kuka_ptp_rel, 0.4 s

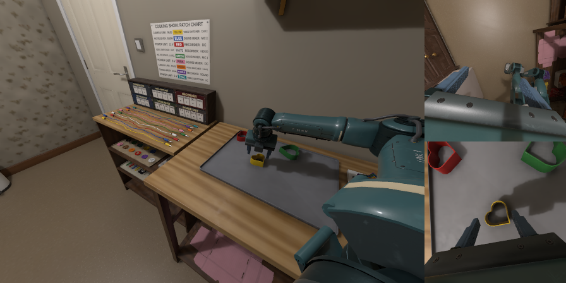R joints 89 79 -97 100 -114 77 79, 457 -504 62, 22 -30 -93, -81 -59 0, 69. L joints 8 113 13 105 118 -103 19, 332 434 296, 0 0 -100, 0 -100 0, 110. Torso joints 326. Base. Head -32 33. Camera 105 -47 475, 71 -44 -55, -53 -85 0

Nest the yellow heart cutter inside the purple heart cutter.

R: PTP_REL {A1 -1.58, A2 -0.32, A3 -0.43, A4 -1.12, A5 0.10, A6 -2.20, A7 -0.06}
